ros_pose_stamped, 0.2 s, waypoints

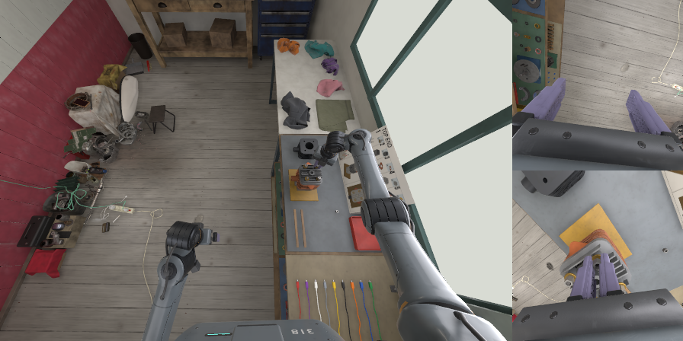R 584 -324 229, 0 0 -100, -47 -88 0, 12. L 251 200 288, 0 0 -100, 0 100 0, 94. Base. Head -2 66. Camera 219 -2 1008, 40 -1 -92, -3 -100 0
right_pose: {position: {x: 0.5841, y: -0.3243, z: 0.2295}, orientation: {x: -0.970, y: 0.241, z: -0.001, w: 0.002}}
right_gripper: {position: 0.0121}
left_pose: {position: {x: 0.2506, y: 0.2003, z: 0.2884}, orientation: {x: 0.000, y: 1.000, z: 0.000, w: 0.000}}
left_gripper: {position: 0.0940}
base: {forward: 0.0000, left: 0.0000, turn_left: 0.000}
head: {pan: -0.027, tilt: 1.156}

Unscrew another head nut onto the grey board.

right_pose: {position: {x: 0.5841, y: -0.3243, z: 0.2323}, orientation: {x: -0.994, y: 0.108, z: -0.002, w: -0.002}}
right_gripper: {position: 0.0001}
base: {forward: 0.0001, left: 0.0001, turn_left: 0.000}
